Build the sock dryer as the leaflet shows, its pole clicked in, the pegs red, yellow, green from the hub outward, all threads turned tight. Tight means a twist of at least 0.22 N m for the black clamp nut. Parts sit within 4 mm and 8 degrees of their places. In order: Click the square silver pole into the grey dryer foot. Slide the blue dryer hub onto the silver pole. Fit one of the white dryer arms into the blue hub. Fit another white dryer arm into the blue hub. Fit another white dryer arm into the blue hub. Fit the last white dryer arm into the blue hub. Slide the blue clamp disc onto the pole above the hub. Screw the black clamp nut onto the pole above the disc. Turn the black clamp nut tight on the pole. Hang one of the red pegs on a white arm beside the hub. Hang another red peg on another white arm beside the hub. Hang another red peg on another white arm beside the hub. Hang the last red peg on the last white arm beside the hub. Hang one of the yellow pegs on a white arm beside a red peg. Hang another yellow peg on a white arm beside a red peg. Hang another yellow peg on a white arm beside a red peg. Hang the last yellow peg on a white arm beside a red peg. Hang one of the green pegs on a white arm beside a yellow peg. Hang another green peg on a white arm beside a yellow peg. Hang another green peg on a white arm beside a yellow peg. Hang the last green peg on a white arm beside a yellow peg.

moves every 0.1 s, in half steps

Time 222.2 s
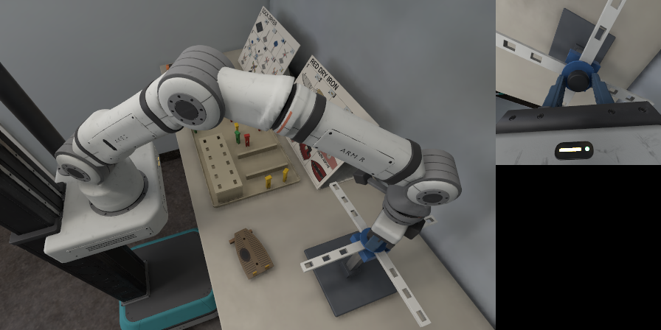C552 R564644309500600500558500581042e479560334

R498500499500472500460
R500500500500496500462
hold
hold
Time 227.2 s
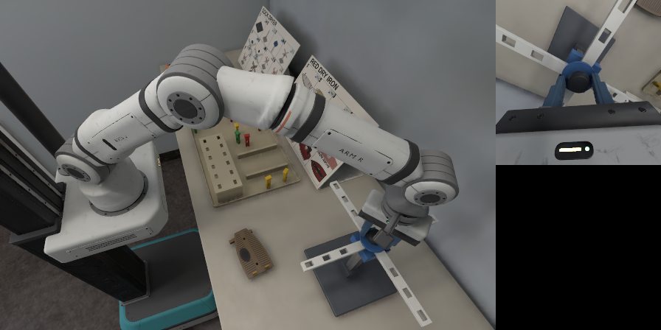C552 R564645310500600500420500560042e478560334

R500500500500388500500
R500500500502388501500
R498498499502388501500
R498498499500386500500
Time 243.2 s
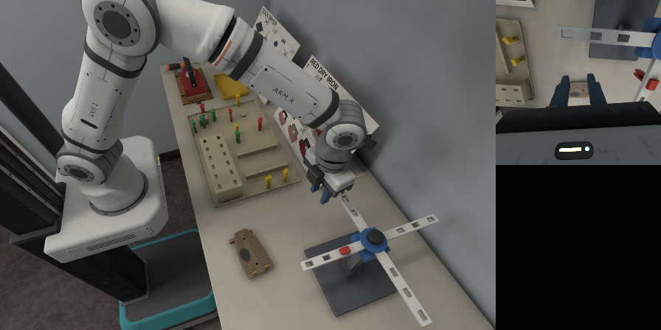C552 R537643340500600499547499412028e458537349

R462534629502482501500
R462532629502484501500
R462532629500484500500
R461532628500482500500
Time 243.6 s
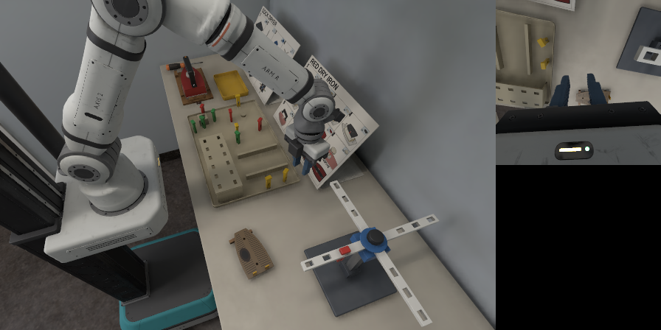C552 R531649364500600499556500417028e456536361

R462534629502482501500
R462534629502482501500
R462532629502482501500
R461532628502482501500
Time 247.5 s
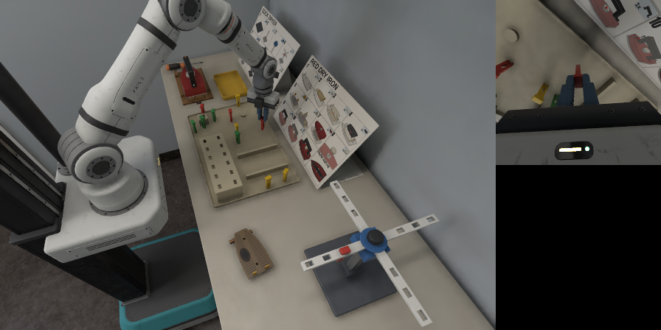C552 R509680449500600500589500455013e459556406

R543436392500484500500
R546436391500484500500
R546436391500484500500
R546436389498484499500
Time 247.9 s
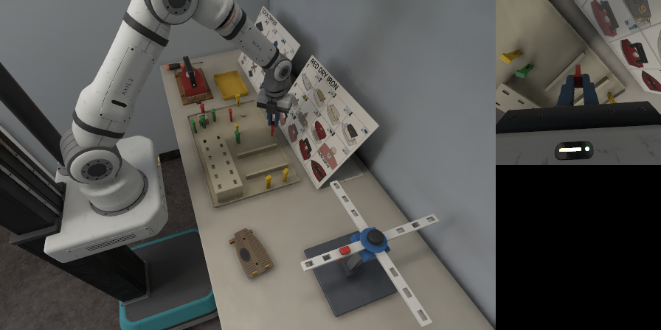C552 R518667427500600501594500465013e459546391

R546436389498484499500
R546436389498484499500
R546436391500484500500
R546436391500482500500
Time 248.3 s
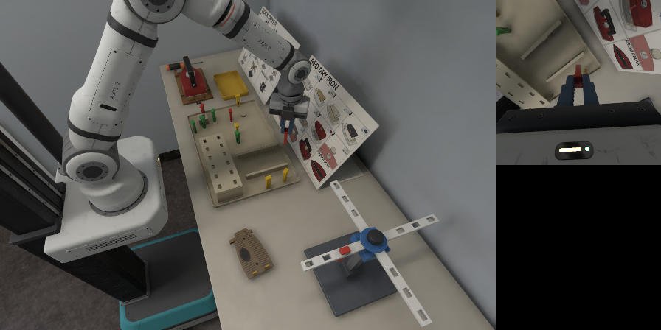C552 R527654404500600501597500476013e457539377

R546436391499482502500
R546438389497484501500
R546438389498484499500
R546438391500484500500
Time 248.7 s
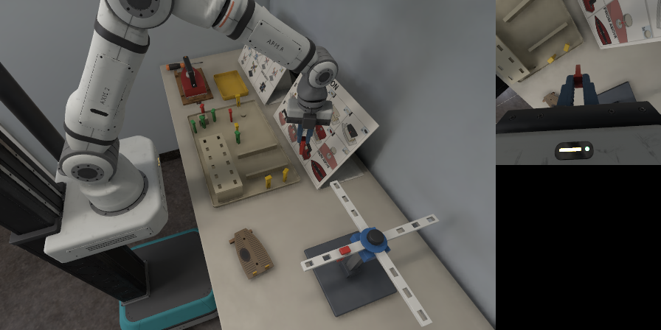C552 R535641381500600500599500489013e456537366

R548436392500484500500
R548436390500484500500
R546438389498484499500
R546440389498484499500
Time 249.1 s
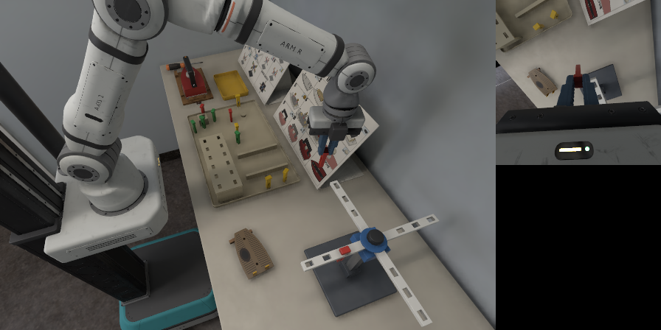C552 R544628358500600500600500500013e458537356

R549446388500484500500
R550458384500482500500
R550470378501482498500
R551486376501482498500
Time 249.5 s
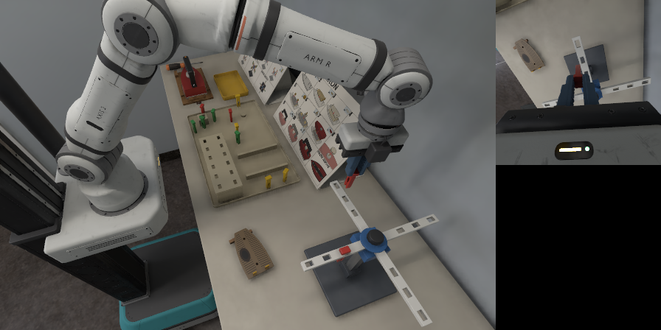C552 R554619334500600500599500513013e464542346

R551500376500484500500
R552516378498484499500
R551528380498484499500
R548538385499484497500
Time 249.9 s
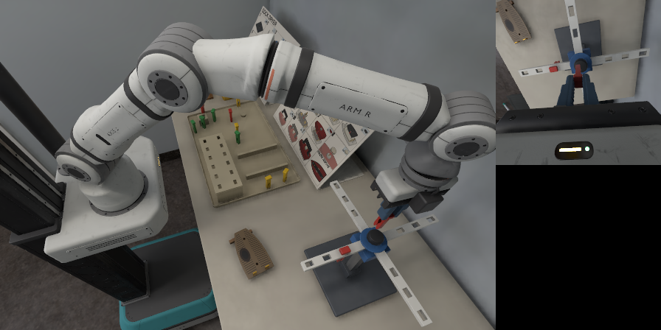C552 R564621309499600500597500524013e475556334

R544544397501486498500
R531544428500490500500
R515538461
R505520487498498499500
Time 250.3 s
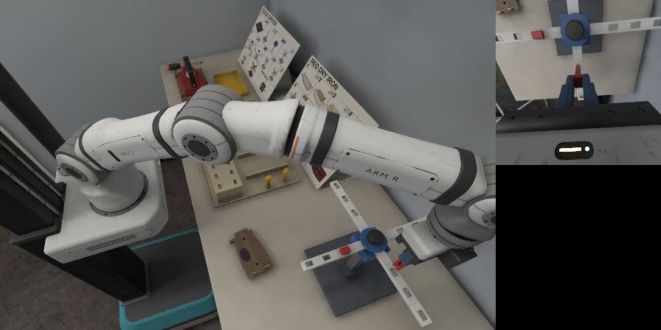C552 R570628293499600501595501531013e483571325

hold
hold
hold
hold
R500500500
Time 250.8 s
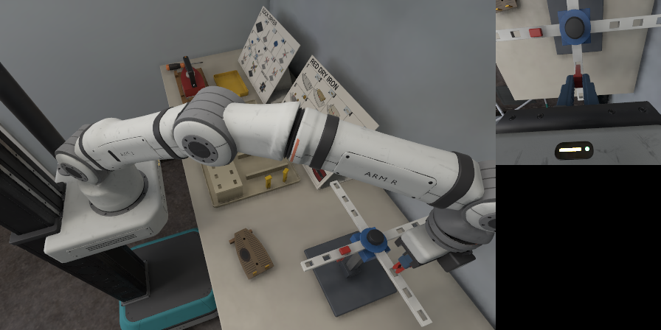C552 R570630292500600500595500532013e483571325

R500506500
R500514500501502498500
R498526499
R498532499
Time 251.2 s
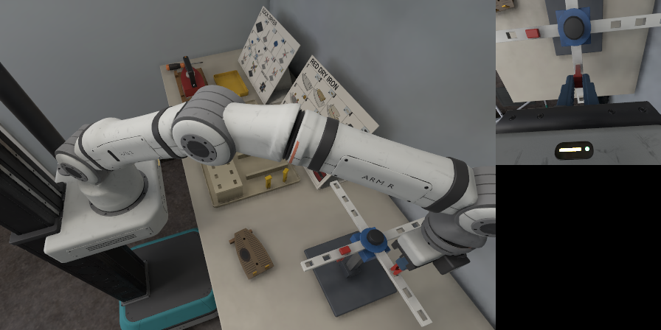C552 R570633292500600500595500531013e483571325

R500544500
R500558500
R500558500
R498544499
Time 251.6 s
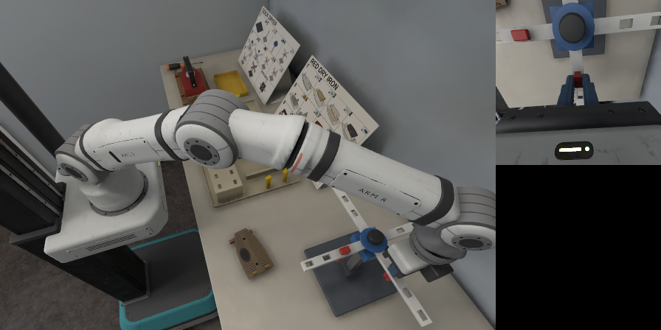C552 R570645292500600500595500531013e484572324

R498524499
R500510500
R500502500
hold
hold
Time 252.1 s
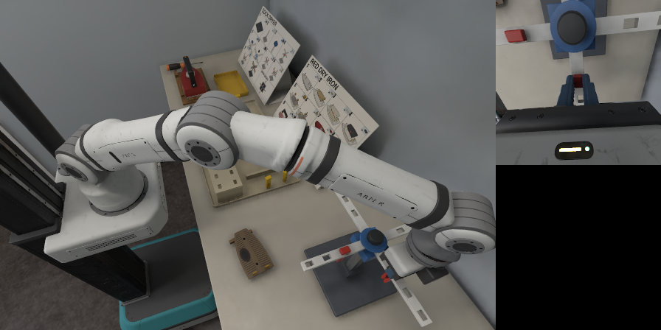C552 R570647292501600500595499531013e484573324

R500500500500500500510
R500500500500500500509
hold
hold
hold
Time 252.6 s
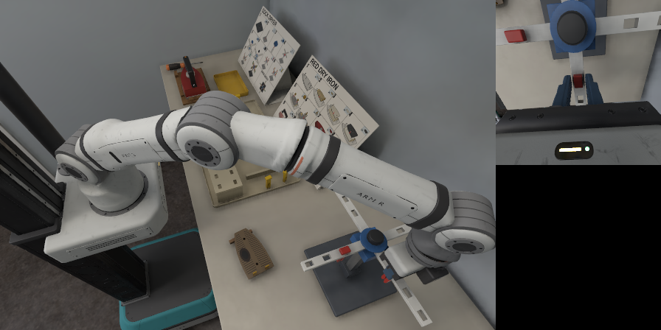C552 R570647292501600500595499531022e484573324

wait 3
R500480500
R497460503
R485444525
R469446553500502500506
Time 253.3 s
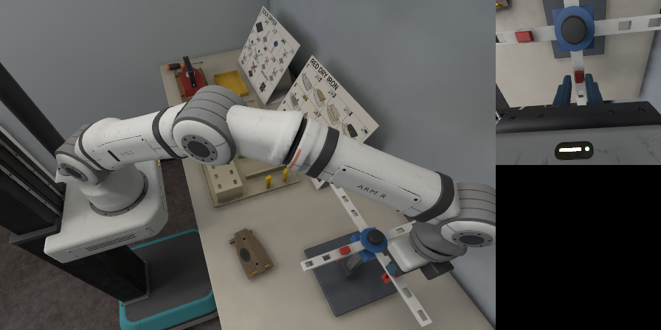C552 R569641294501600500595499531022e482569325

R453464588
R437490610500502500500
R432506620500502500500
R431510622
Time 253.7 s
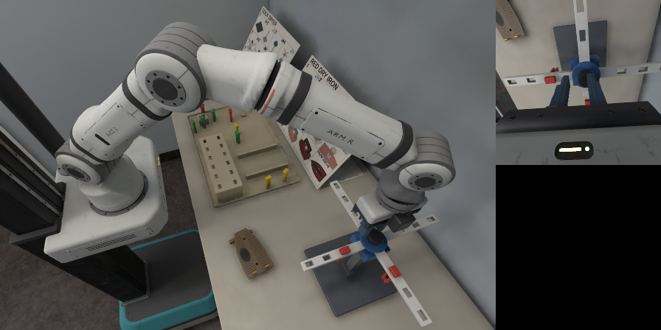C552 R560637311501600500596499530028e472551337

R431510622499502502500
R431512622499504502500
R432512620
R432512620502502501500
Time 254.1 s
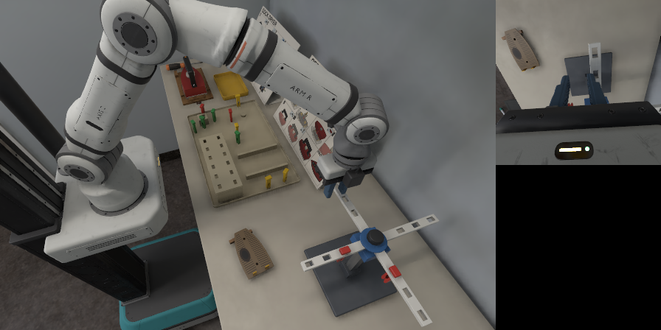C552 R545640340501600499596499527028e461540349

R432512620502502501500
R431514622501504503500
R432518620
R433520621500502500500
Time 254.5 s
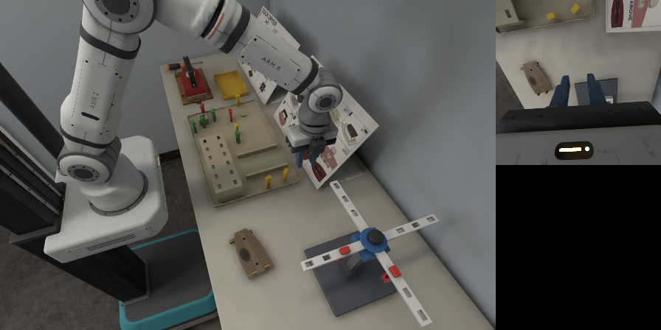C552 R531643365500600499597500525028e453534359

R434522619500502500500
R434526619502504501500
R435530617
R435534617502502501500
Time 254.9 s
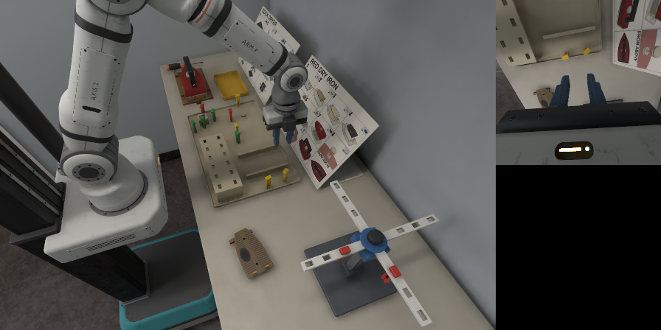C552 R520647387501600500597499523028e448532369

R434536619500502500500
R434536619500504500500
R435536617
R435534617502502501500
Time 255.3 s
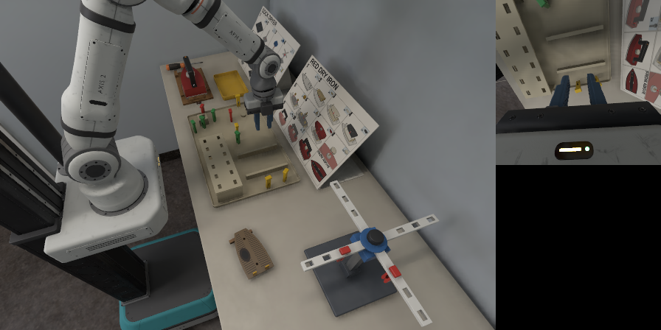C552 R507655412501600499598499521028e446534381

R435536617501502503500
R437536618
R436536620502504501500
R436536620
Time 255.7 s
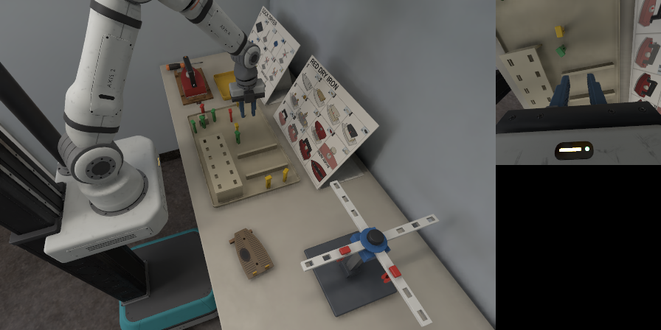C552 R494662436500600499598500520028e444538395

R436536620
R437538618500502500500
R439542612500504500500
R444546603
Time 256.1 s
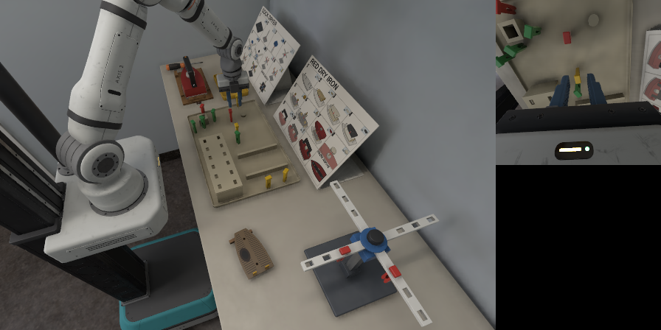C552 R480671463501600499598500518028e441546411

R462546574
R479540542
R495524515
R499508504
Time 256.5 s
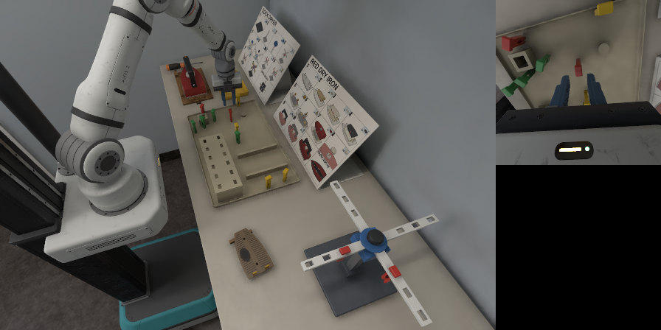C552 R474679474500600499599500517028e440553419

hold
hold
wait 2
R502498501
hold
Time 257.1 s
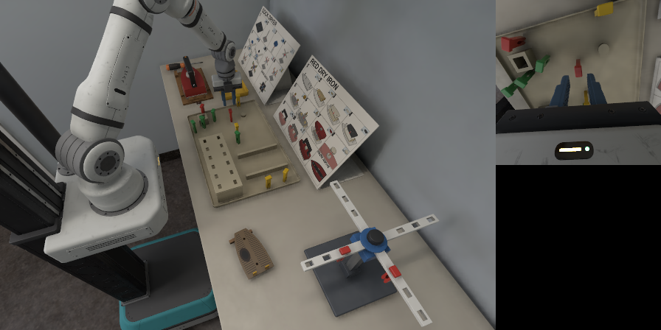C552 R474678474500600500598500517028e440553419

hold
hold
R501510498500498500500
R501522496500496500500
R501536496500494500500
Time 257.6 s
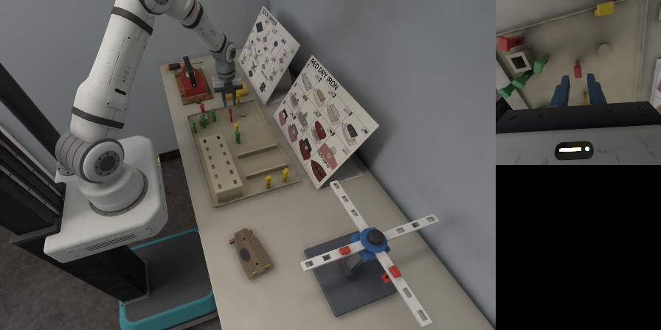C552 R474680474500600500598500518028e441554420

R501542498
R500538500
R500526500500498500500
R500512500
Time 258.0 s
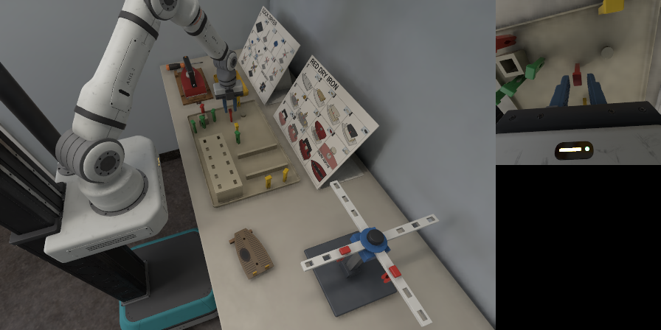C552 R475687473500600500598500520028e443558423

hold
hold
R498500499500500500472
hold
hold
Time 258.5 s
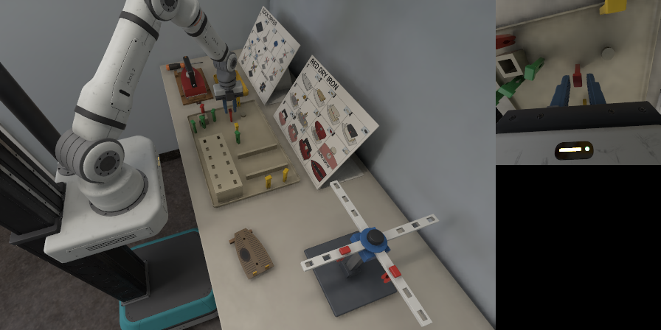C552 R474688473500600500598500521022e443558423

hold
hold
hold
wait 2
R504484495
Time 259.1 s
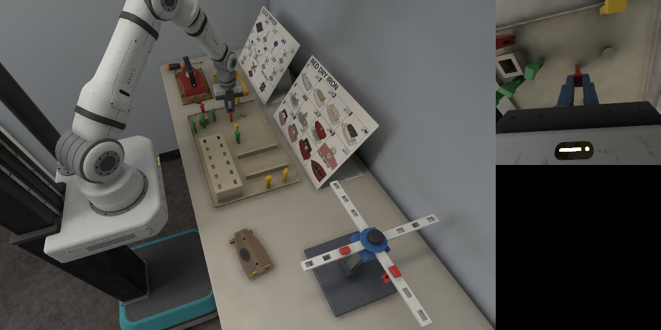C552 R474688473500600500598500521013e443558423

R509466486
R524440462
R536426438
R549414419500498500500
